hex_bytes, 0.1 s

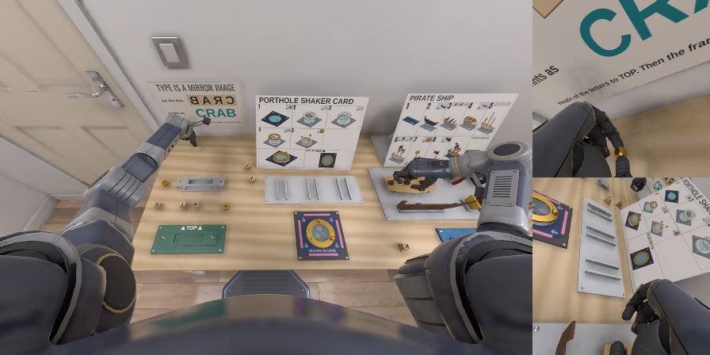R 496 555 313, 0 100 0, -87 0 49, 16, tips 17 25 107, 17 69 108, 7 44 74, -10 40 66, -22 39 59. L -347 643 598, 0 100 0, 42 0 -91, 2, tips 17 -34 106, 18 -58 108, 6 -44 68, -9 -40 61, -21 -39 55. Base. Head 0 58. Camera 666, 0 85 53, 100 0 0

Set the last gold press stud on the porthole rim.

800800800800800800D3C800800800800800800800800800800800800800800800876903786805803824FFF800800800800800800800800800800800800800800800800800800800800
